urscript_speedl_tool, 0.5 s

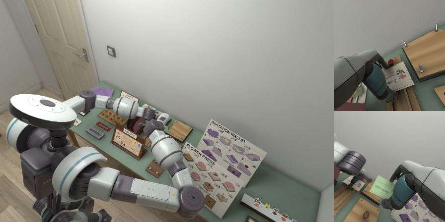R 40 1179 967, 20 94 26, 46 -33 83, 43, tips 21 14 153, 21 101 155, 8 54 88. L -13 1439 1197, 1 100 1, -42 1 -91, 59, tips 21 -3 153, 21 -111 155, 9 -54 89. Base. Camera 1466, 3 73 68, 100 -4 0

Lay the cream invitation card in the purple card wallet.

speedl(in_tool([-0.014, 0.002, -0.010, 0.00, 0.00, 0.00]), a=5) # right
rq_move(170) # right
set_thumb([0.000, 0.000, 0.000]) # right
set_index([0.000, 0.000, 0.000]) # right
set_middle([0.000, 0.000, 0.000]) # right
speedl(in_tool([0.000, 0.002, -0.029, 0.00, 0.00, 0.00]), a=5) # left
rq_move(161) # left
set_thumb([0.000, -0.003, 0.000]) # left
set_index([0.000, 0.004, 0.000]) # left
set_middle([0.000, 0.000, 0.000]) # left
set_base([0.000, 0.000, 0.000])
